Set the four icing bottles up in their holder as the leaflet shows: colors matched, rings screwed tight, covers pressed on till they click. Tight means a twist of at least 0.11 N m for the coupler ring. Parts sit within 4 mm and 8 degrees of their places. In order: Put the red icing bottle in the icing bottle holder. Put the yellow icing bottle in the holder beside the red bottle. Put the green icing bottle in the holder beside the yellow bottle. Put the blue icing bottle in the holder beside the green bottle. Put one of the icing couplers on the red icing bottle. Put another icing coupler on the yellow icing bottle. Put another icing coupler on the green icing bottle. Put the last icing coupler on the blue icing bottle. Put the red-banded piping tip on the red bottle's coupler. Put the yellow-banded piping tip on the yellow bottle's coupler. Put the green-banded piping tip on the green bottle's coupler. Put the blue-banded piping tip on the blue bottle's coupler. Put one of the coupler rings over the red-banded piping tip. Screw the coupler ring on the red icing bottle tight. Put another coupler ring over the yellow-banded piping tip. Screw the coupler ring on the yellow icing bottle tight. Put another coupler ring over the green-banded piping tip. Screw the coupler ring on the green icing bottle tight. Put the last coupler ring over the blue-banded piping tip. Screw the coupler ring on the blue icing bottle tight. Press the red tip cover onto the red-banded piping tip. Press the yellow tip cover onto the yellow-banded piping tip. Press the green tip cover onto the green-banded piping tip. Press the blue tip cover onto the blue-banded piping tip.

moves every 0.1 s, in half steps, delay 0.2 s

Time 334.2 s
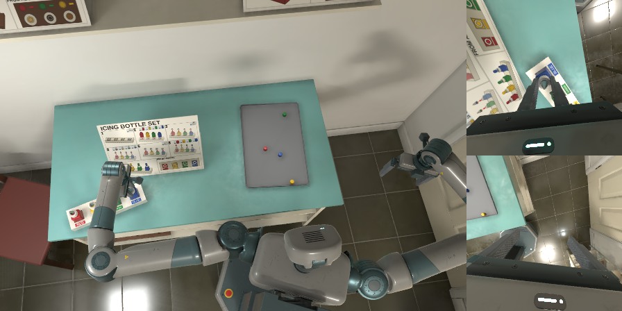C568 R674832362500600500596500472128e725792300 L402886367500600500493500400031e406809282

L502498499500546500493
L502498499500590500500e500504503
L502498499500624500504
L502498499500638500500e499512498
L500498497502640499500
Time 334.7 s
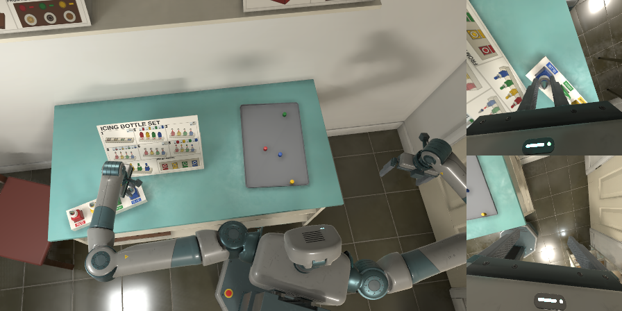C568 R674832362500600500596500472128e725792300 L403886367500600500471500404031e406808282

L502498496502642499500e499510496
L502498496502642499500
L503498498500642500500e499510498
L503498498500640500500
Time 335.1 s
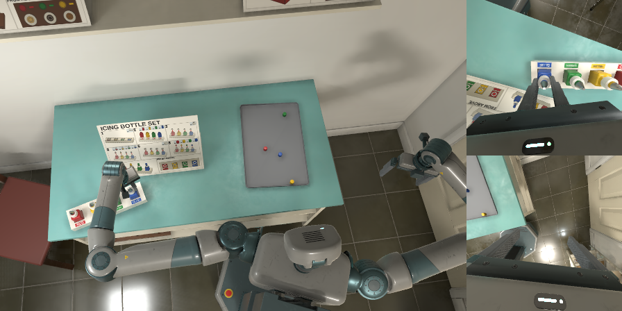C568 R674832362500600500596500472128e725791300 L402886367500600500411500455031e406810282

L502498499499640498500e498512501
L502498499499642498500
L502498499499642498500e499508506
L503498498500642500500
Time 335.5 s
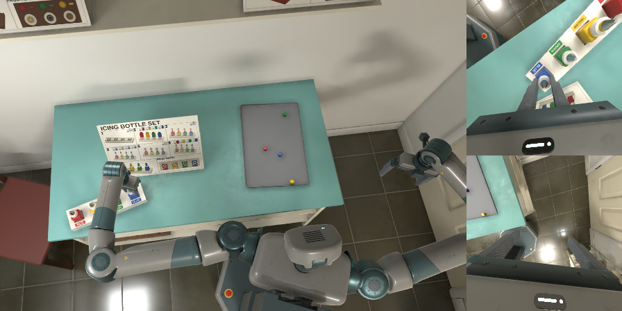C568 R674832362500600500596500472128e725791300 L402886367499600500407499536031e406811282

L503498498500642500500e500506503
L502498496499642498500
L500498497499642498500e499508498
L500498497499640498500
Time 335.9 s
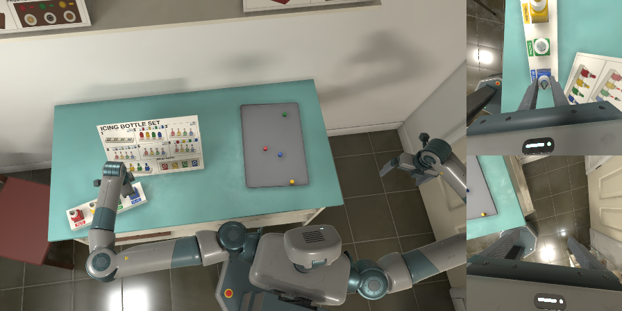C568 R674832362500600500596500472128e725792300 L403887367499600500474500597031e406812282

L502498496500640500500e500506503
L503498498500642500500
L503498498500634500500e500504503
L503498498499596498500
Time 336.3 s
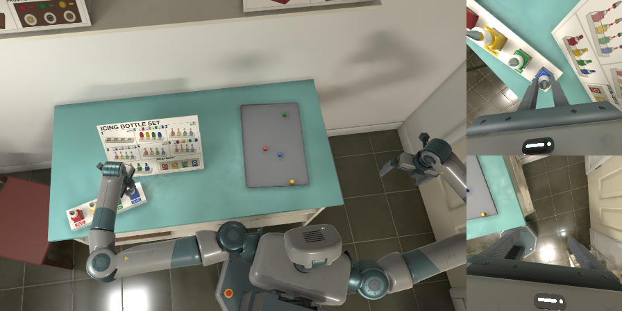C568 R674832362500600500596500472128e725791300 L402887367500600500544500590031e406812282

L502498499500554500500
hold
hold
hold
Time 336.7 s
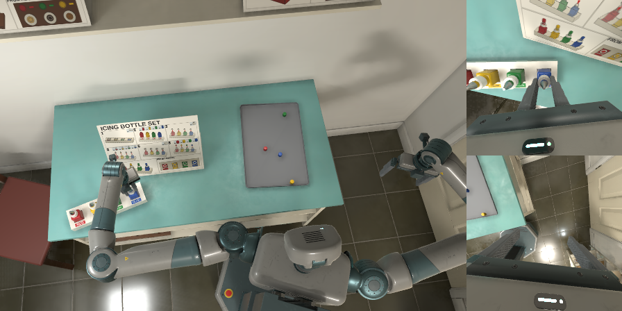C568 R674832362500600500596500472128e725792300 L403887366500600500587500549031e406813282

L502498499500500500500
L502498499500504500500
L502498499500514500500
L502498499500518500500
hold
